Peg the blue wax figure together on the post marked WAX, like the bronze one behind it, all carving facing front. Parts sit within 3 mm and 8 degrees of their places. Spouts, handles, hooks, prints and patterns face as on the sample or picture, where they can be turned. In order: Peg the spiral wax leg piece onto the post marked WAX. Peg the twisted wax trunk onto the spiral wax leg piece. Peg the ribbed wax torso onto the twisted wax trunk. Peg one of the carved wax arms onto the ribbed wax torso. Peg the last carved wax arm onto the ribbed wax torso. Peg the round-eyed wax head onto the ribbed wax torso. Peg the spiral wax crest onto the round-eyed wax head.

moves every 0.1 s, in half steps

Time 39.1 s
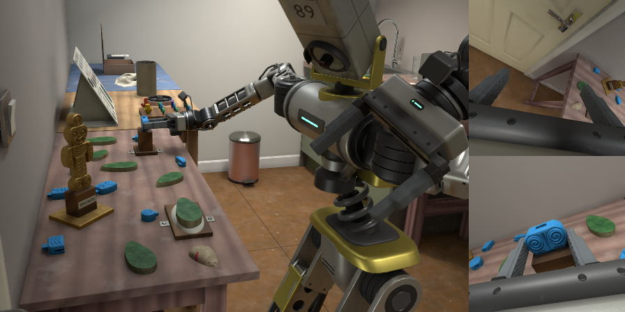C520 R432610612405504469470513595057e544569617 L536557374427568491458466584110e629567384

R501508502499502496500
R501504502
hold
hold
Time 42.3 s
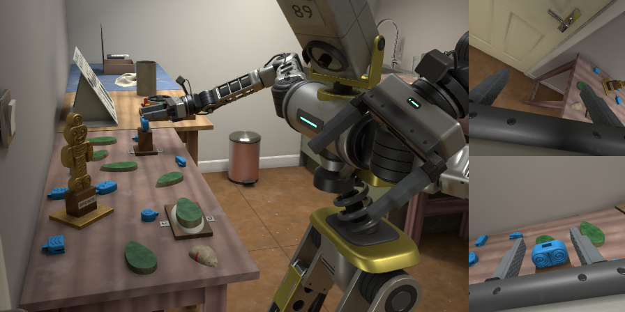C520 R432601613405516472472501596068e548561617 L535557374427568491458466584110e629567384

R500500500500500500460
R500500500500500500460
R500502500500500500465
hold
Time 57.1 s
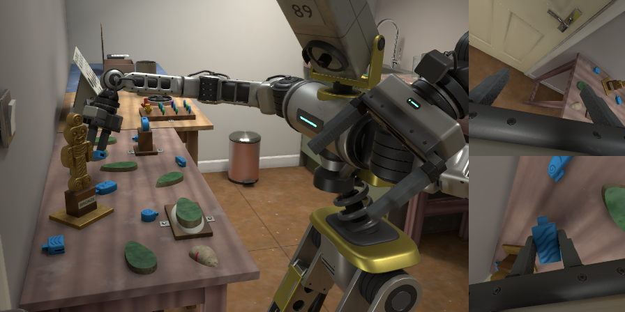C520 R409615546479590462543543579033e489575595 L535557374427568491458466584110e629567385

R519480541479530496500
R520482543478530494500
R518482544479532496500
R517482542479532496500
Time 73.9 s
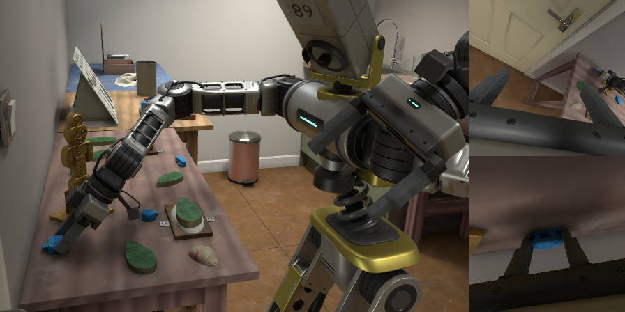C520 R416631457440576476537500407045e468572538 L535557374427568491458466584110e629566385

R500500500500500500490
R500500500500500500490
R500500500500500500490
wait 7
R500498497
hold
hold
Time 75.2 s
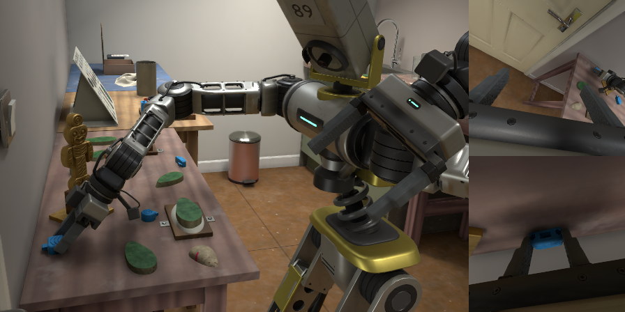C520 R416631457440576476537500407045e468572538 L535557374427568491458466584110e629566385

R500500500
R500498500
R500488500
R501476502
R514466505495506496500
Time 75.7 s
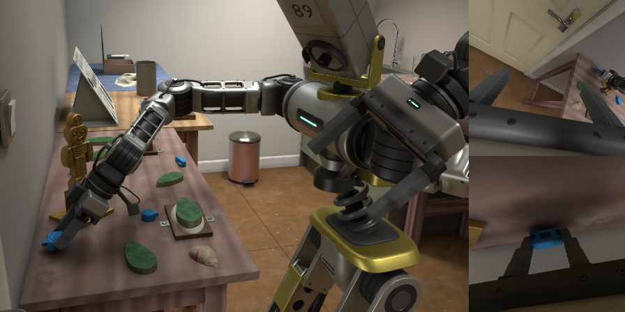C520 R416628457440576476536499407045e467570538 L535557374427568491458466584110e629566385

R530462510490514493500
R546468521483520490500
R555474529479526488500
R548476544478528487500
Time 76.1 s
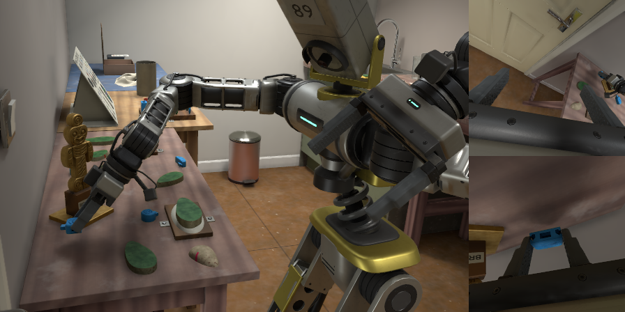C520 R425622461441577475523487404045e467568545 L535557374427568491458466584110e629567385

R539470555478530487500e506488561
R530464570478530487500e511486577
R528456579478530487500e518486590
R528450587476530488500e525484589
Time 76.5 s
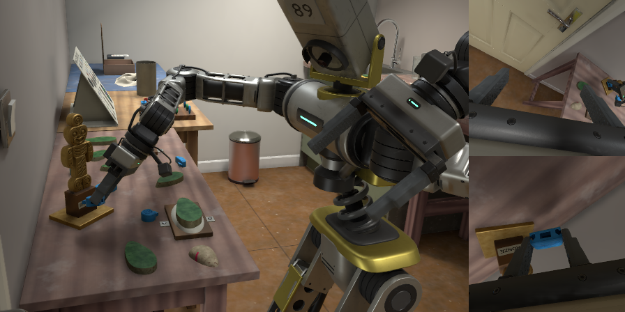C520 R433613478443578474498467406045e470565561 L535557374427568491458466584110e629566385

R529446588476530488500
R529444591478530487500
R529444591479530488500
R528446589477530490500
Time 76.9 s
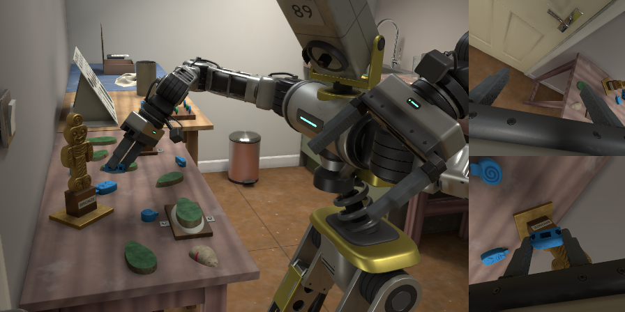C520 R439601497444578473475453416045e478563581 L535557374427568491458466584110e629567385

R528446589477530490500
R525450589477530490500
R522452589477532490500
R519456588477532490500
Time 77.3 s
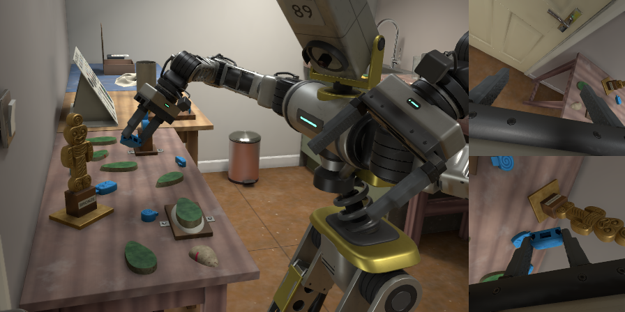C520 R444591513443578472456443431045e491563597 L535557374427568491458466584110e629567385

R516458588477530490500
R514462588477530490500
R510468586478530491500
R507472585477530493500
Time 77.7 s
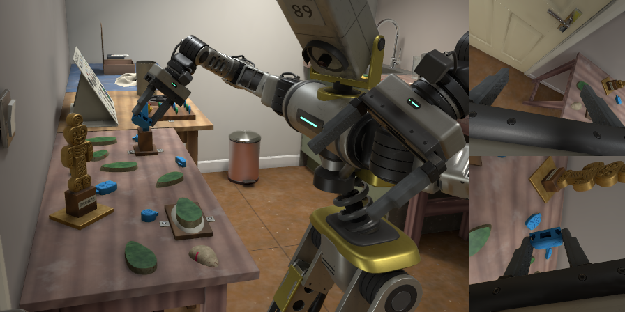C520 R447583534442577472437436456045e507565609 L535557374427568491458466584110e629567384

R504476585477532493500
R500482583477532493500
R494486582477530493500
R490490583477530493500
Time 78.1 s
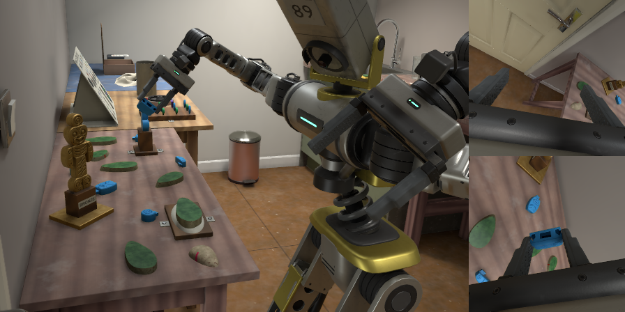C520 R447579552440575472426435483045e523568615 L535557374427568491458466584110e629567384

R490492583477530493500e548520511 Le502500499
R487496582477530493500
R486498581478530494500
R483502580478532494500
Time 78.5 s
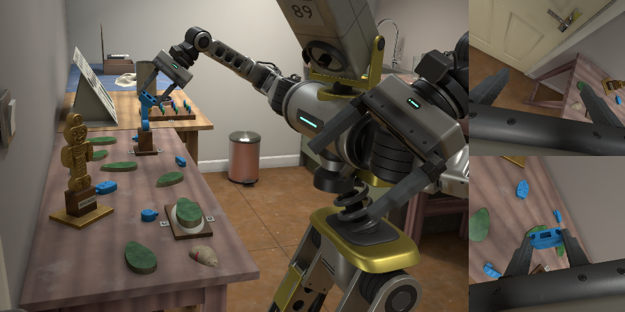C520 R444578569438573473422438511045e532572617 L535557374427568491458466584110e629567385

R482502579475532494500
R480504580475530494500
R482504579476530495500e514510499
R483502573476530495500
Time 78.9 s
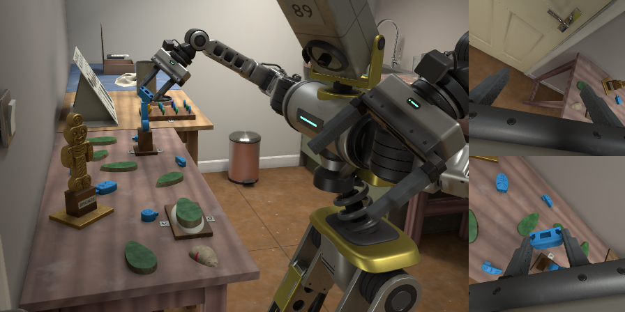C520 R440579586435571474426446539045e537573617 L535557374427568491458466584110e629566385

R485500566475530494500
R489500561475530494500
R491498554476530495500
R492498546475530497500
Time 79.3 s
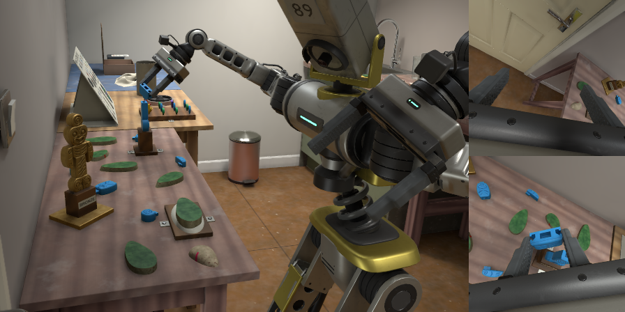C520 R438579599432569475435459564045e539574617 L535557374427568491458466584110e629566385

R491498542474530495500
R492500539474528495500
R492502536474528495500
R491504537474530495500
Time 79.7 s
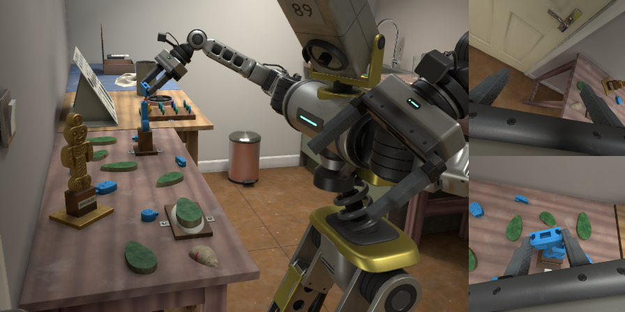C520 R436579607430567476449476583045e540574617 L535557374427568491458466584110e629566385

R489506536472528496500
R487508530473528498500e497508500
R490510523475528497500
R491508512478522497500
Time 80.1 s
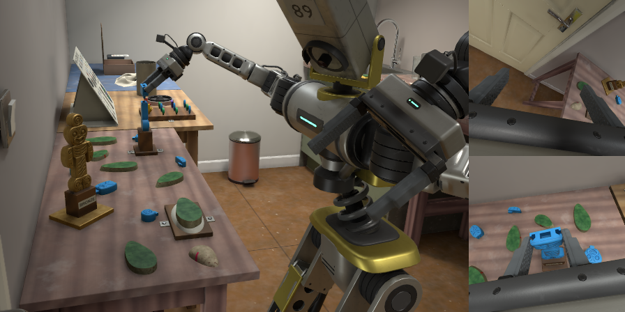C520 R434580613427564478467495594045e540575617 L535557374427568491458466584110e629567385

R495506504483516498500
R497502500492508499500
hold
hold
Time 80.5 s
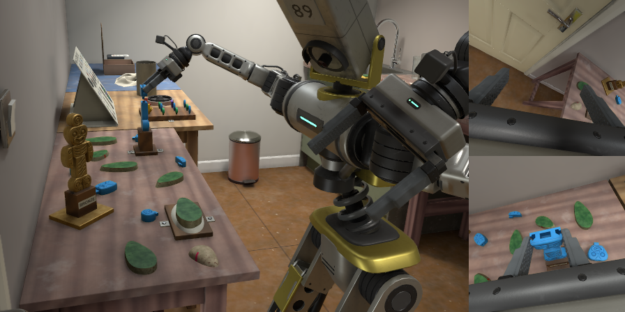C520 R433581613426564478472500596045e540575617 L535557374427568491458466584110e629566385

R500504500
R501508502500498500500
R501510502
R500510500
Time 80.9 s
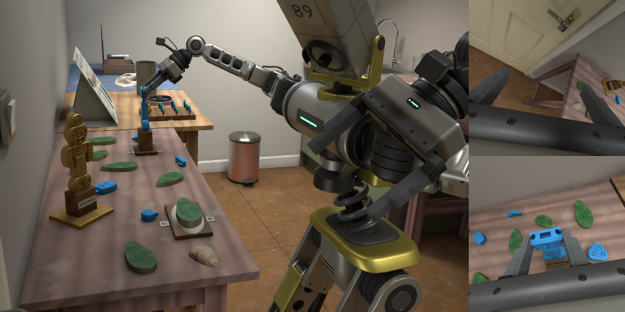C520 R433582613426564478471500596045e540575617 L535557374427568491458466584110e629566385

R499508498
R500510500
R500516500500500497500
R500522500
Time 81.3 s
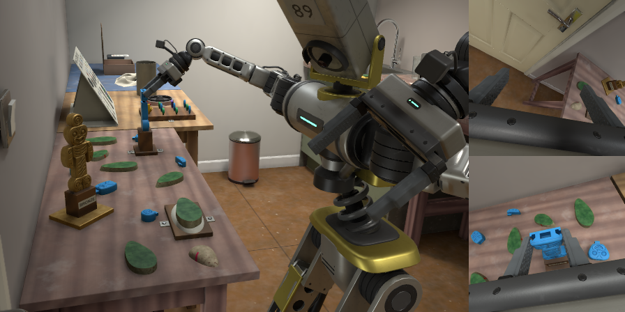C520 R433585613427564478471500596045e541575617 L535557374427568491458466584110e629566385

R500518500
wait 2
R498508501
R498510501
R500508500
R500504500500502500500
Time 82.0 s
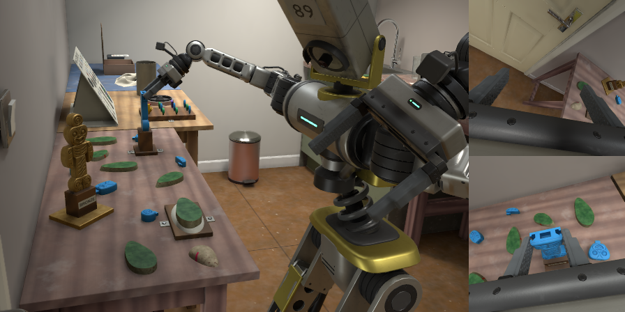C520 R433586613426564478471500596045e541575617 L535557374427568491458466584110e629566385

R500502500
hold
hold
R500502500499500498514
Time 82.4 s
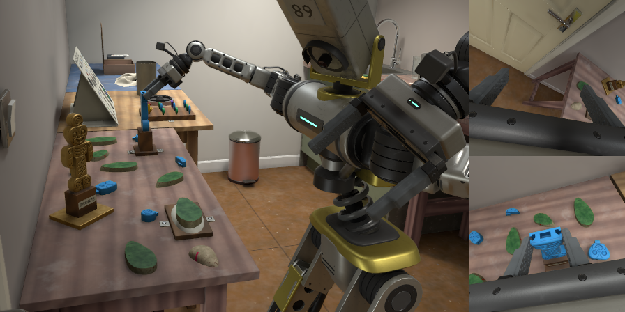C520 R433586613426564479472500596045e542575617 L535557374427568491457466584110e629566385

hold
hold
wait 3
R510492503
R519484506
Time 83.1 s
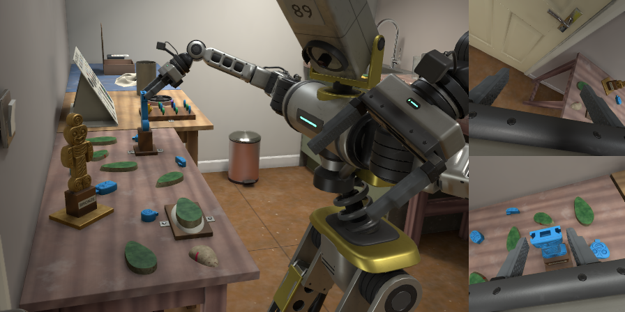C520 R435585613426564478472501596059e542575617 L535557374427568491458466584110e629566385

R529476508
R535478506502498499500
R536498495504498492500
R536526481507498482500
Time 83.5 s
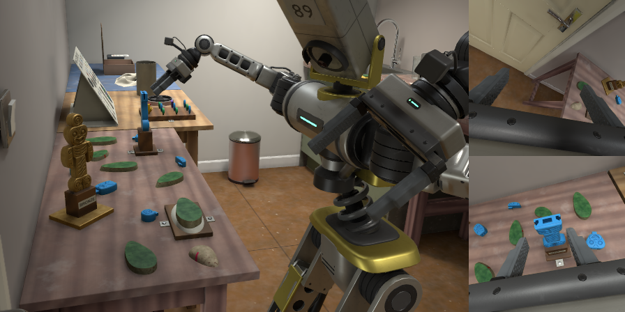C520 R442583613429567479471500596059e546576617 L535557374427568491458466584110e629566385

R538554464511496474500
R543572455514494469505e514498499
R549578448515492466500
R550578447513492465507
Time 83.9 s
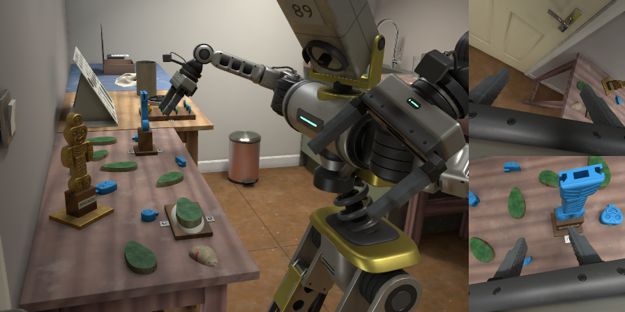C520 R451598603447583484467497594067e549574617 L535557374427568491457466584110e629566385

R551582449512490466500
R550584447512488466504
R550582447512486466500
R545574451512484466503
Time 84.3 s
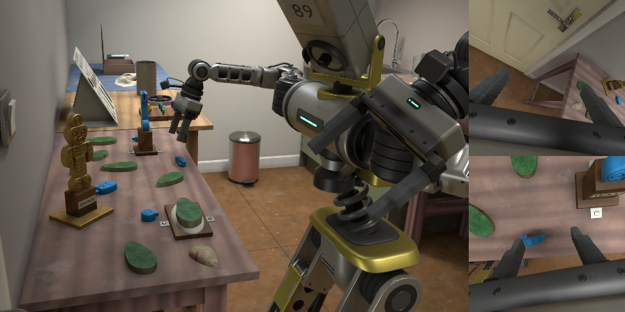C520 R462616592470595488458498591074e548571617 L535557374427568491458466584110e629566385

R538558461510486470500e471494502
R529544473507488477500
R518526484
R507512492502498496500
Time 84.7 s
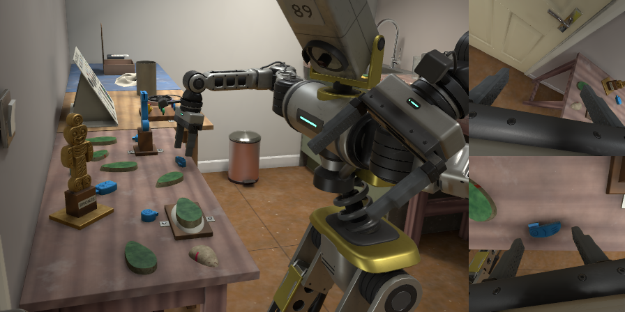C520 R467624587484598491451500587074e543569617 L535557374427568491457466584110e629566385

hold
R499500498
hold
hold
R499514498
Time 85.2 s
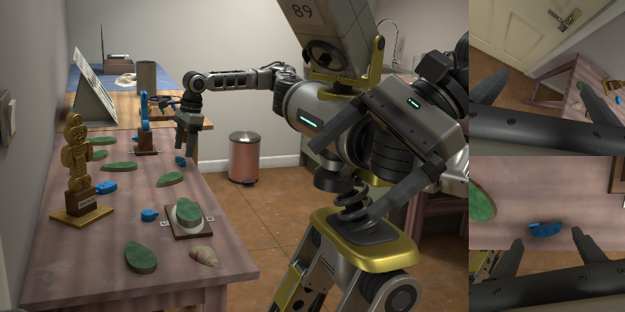C520 R467624587484598492452500588074e543569617 L535557374427568491458466584110e629566385

R497528500
R497534500500498500500
R497530500
R499524498
